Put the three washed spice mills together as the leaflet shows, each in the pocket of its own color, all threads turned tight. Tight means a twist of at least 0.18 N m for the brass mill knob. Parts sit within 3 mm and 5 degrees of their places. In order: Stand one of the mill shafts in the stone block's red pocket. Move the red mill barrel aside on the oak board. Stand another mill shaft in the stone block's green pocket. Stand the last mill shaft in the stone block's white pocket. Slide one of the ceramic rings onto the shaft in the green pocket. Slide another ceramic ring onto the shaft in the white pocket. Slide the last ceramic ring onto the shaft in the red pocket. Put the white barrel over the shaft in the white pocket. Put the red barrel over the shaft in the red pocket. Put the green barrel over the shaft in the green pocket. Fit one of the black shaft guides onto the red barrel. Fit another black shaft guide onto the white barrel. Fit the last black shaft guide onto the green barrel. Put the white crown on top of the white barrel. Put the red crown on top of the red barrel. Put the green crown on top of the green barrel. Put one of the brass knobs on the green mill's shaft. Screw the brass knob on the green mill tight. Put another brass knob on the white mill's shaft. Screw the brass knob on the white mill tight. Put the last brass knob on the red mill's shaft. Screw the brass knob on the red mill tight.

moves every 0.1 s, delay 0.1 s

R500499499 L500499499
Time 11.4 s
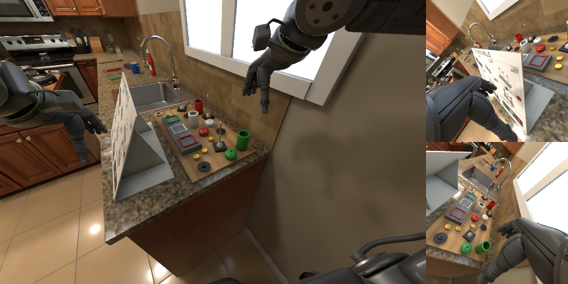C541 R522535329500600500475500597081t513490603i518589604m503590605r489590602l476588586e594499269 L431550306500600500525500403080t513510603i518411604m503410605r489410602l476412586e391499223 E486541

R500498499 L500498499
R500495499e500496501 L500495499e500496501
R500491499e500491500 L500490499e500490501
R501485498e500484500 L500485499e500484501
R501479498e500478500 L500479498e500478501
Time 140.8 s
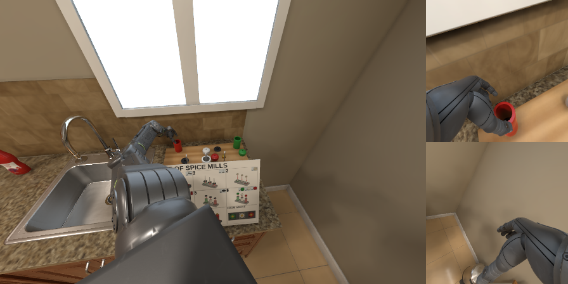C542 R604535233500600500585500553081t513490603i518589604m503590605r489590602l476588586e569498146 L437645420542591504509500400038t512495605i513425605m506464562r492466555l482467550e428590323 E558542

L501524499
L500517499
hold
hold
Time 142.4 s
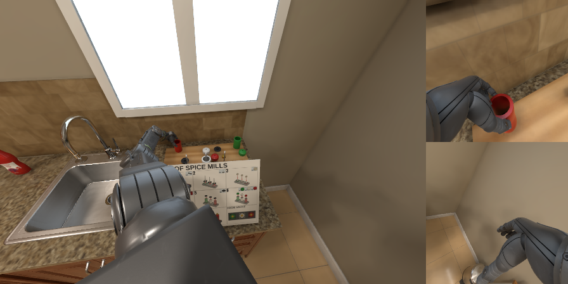C542 R603535233500600500585500553081t513490603i518589604m503590605r489590602l476588586e569498146 L437654420542591503508500400030t512491605i513433606m506464562r492466555l482467550e434592326 E558542

Li502519496r500500497l500500498
Lt502477495i502522495m500500497l500500498
Lm500500497r500500498
Lt501478496r500500498l501500498
Lm500500497r500500498
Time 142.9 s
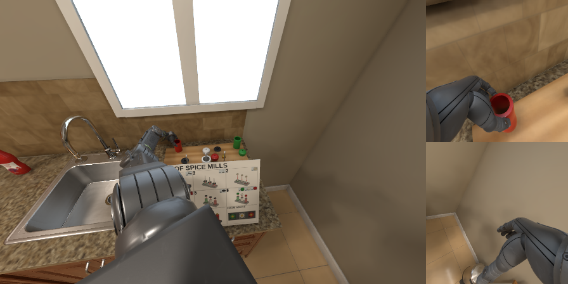C542 R603535233500600500585500553081t513490603i518589604m503590605r489590602l476588586e569498146 L437654420542591503508500400027t513489604i513433605m506464557r492466552l482467547e434592326 E558542

hold
Lm500500498r500500498l500500498
hold
Lm500499499
hold
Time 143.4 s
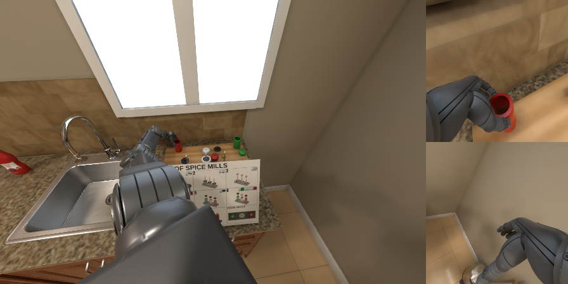C542 R603535233500600500585500553081t513490603i518589604m503590605r489590602l476588586e569498146 L437654420542591503508500400028t512489604i513434605m506463554r492467549l482467544e434592326 E558542

Lt502477496m500499499r499499499l500499499
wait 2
L500490498
L502482497
L510475493500501500500r500499499l500499499e475492485
L520473486500503500500
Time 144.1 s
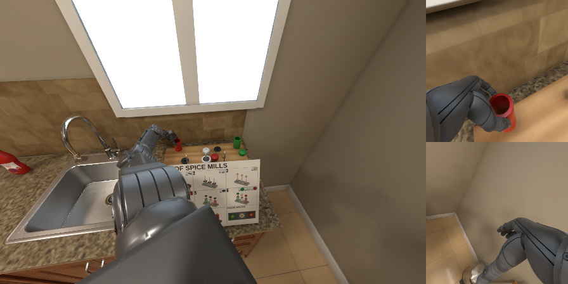C542 R603535233500600500585500553081t513490603i518589604m503590605r489590602l476588586e569498146 L437651420542591503508500400028t512489605i513434605m506463553r491466548l482466543e432592325 E558542

L534471478500506499500
L545470472500508499500
L553467468500509499500
L556466466500510499500
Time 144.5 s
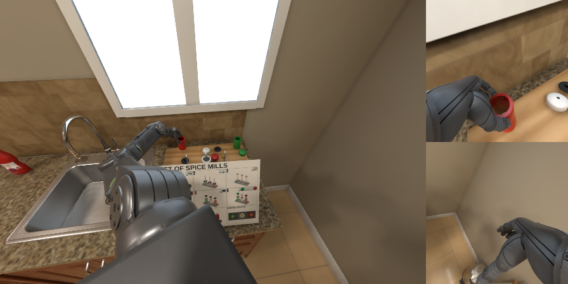C542 R604535233500600500585500553081t513490603i518589604m503590605r489590602l476588586e569498146 L448642414542591501502500400028t512489605i513434605m506463553r492465547l482465542e423589318 E558542

L557466465500510499500
L557465466500510499500
L557465466500510499500e491491496
L557465466500510499500
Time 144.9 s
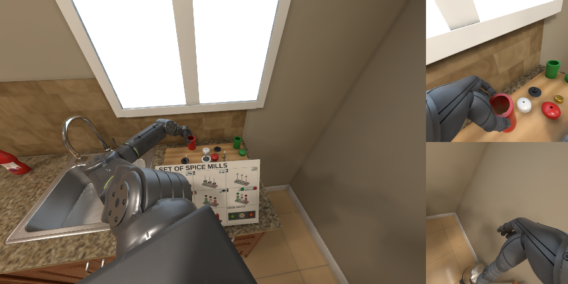C542 R603535233500600500585500553081t513490603i518589604m503590605r489590602l476588586e569498146 L466631403542591497492500400028t512489605i513434605m506463553r492465547l482465542e416586313 E558542

L557466466500510499500
L557465467500510499500
L557465467500510499500
L557465467499510499500
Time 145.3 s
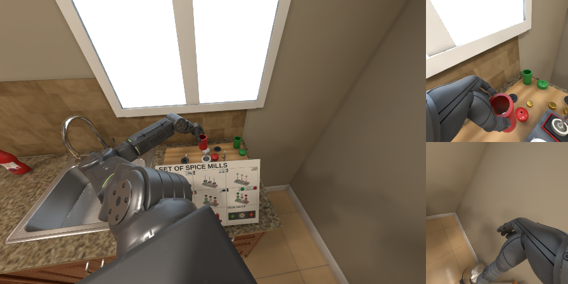C542 R603535233500600500585500553081t513490603i518589604m503590605r489590602l476588586e569498146 L484621393542591492481500402028t512489605i513434605m506463553r492465547l482465542e415584313 E558542

L556466467499510500500e509487519
L555467468500510500500e510486521
L548472471500509500500e511485521
L540480475500507499500t503478495r500499500e510488518
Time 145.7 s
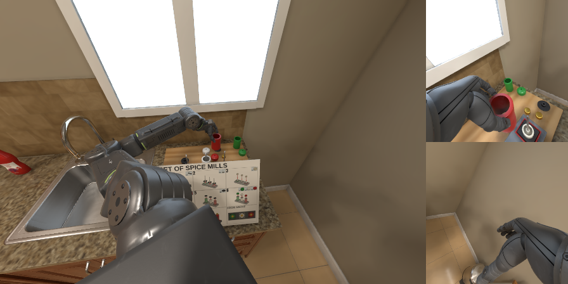C542 R603535233500600500585500553081t513490603i518589604m503590605r489590602l476588586e569498146 L502611383541591488471500404028t512489605i513434605m506463553r492465547l482465542e417581318 E558542

L527493482500505499500
L516504489
L507507494
hold
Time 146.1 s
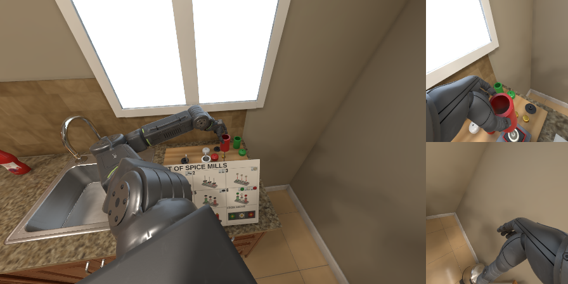C542 R603535233500600500585500553081t513490603i518589604m503590605r489590602l476588586e568498146 L511609377540590486466500406028t514489604i513434605m506463553r492464547l482465542e420577323 E558542

L500502499
hold
hold
hold
L500506498
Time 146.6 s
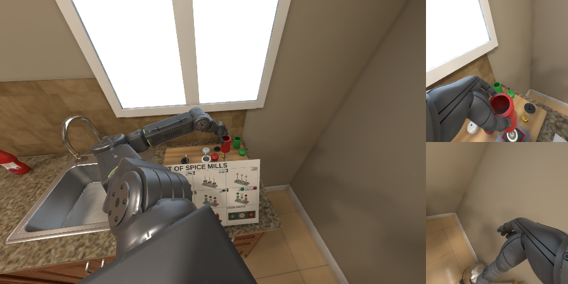C542 R603535233500600500585500553081t513490603i518589604m503590605r489590602l476588586e568498146 L511610377540590485466500406028t514489604i513434605m506463553r492464547l482465542e420578323 E558542

L500516497501501501500
L499530497
L499542498
L499550498e502506499
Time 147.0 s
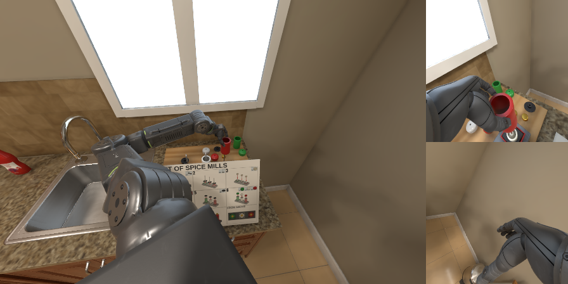C542 R603535233500600500585500553081t513490603i518589604m503590605r489590602l476588586e568498146 L511614377540591486465500406028t514489604i513434605m506463553r492464547l482465542e420578323 E558542

L499553498
L499549498t501478496
L499542498
L499533498
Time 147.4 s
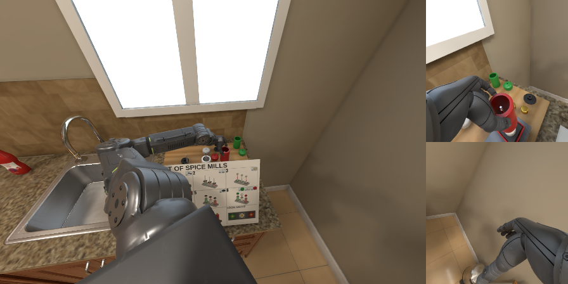C542 R603535233500600500585500553081t513490603i518589604m503590605r489590602l476588586e568498146 L511630377540591486465500406028t514489604i513434605m506463553r492464547l482465542e421581323 E558542

L499525498
L499519499
L500515498
L499512499
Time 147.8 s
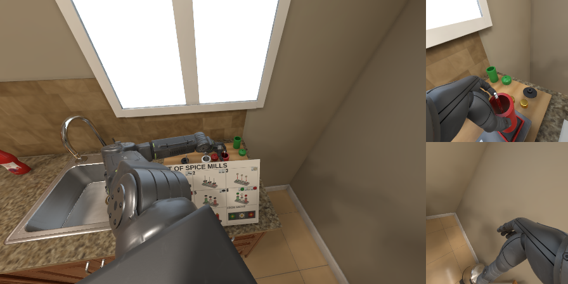C542 R603535233500600500585500553081t513490603i518589604m503590605r489590602l476588586e568498146 L511640377540591486465501406028t514489604i513434605m506463553r492464547l482465542e423584322 E558542

Lt499477495
hold
hold
hold
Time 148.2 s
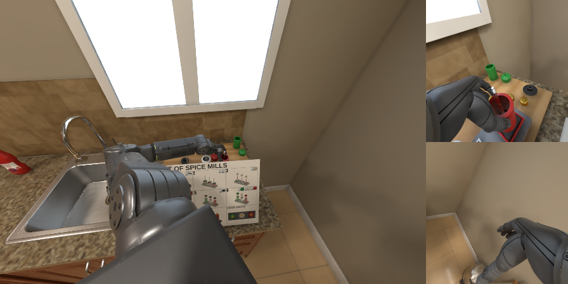C542 R603535233500600500585500553081t513490603i518589604m503590605r489590602l476588586e568498146 L511643377540591486465500406028t512489604i513434605m506463553r492464547l482465542e424585322 E558542

hold
L500499498t501488499i501511499
Lt501500500i500501500
Lt500501500i500499500
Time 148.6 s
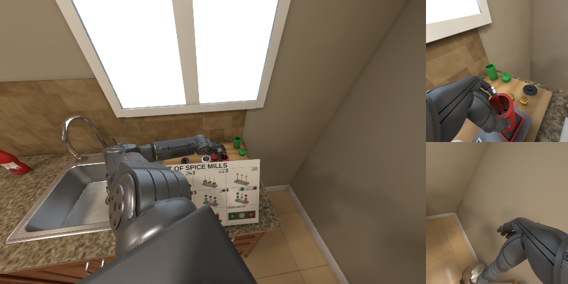C542 R603535233500600500585500553081t513490603i518589604m503590605r489590602l476588586e568498146 L511643377540591486465501406028t512489604i513434605m506463553r492464547l482465542e424585322 E558542

Lt500501500i500499500
Lt500502500i500498500
Lt500502500i500498500
Lt500504500i500495500m500501503r500500502l500502502
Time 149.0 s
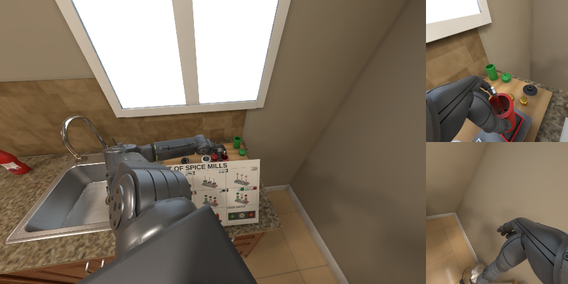C542 R603535233500600500585500553081t513490603i518589604m503590605r489590602l476588586e568498146 L511643377540591486465501406032t512492604i513431605m506463553r492464547l482465542e424585322 E558542

Lt501503500i500497500m500500505r500501503l500502505
Lt501501500m500500505r500502506l500501503
L499499499m500500505l500500502
Lm500500504r500500503l501500503
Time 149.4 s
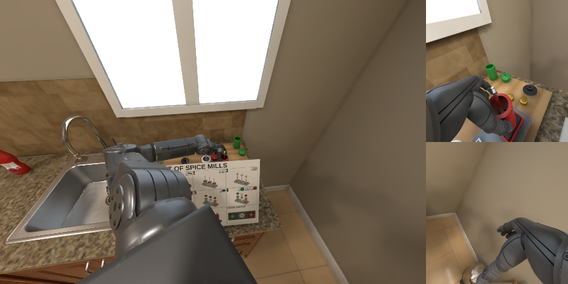C542 R603535233500600500585500553081t513490603i518589604m503590605r489590602l476588586e568498146 L511643377540591486465501406037t513495604i513427606m506463557r492465550l482467546e424585322 E558542

Lm500500503r500500502
Lr500500502l501500503
hold
Lm500500501r500500501
hold
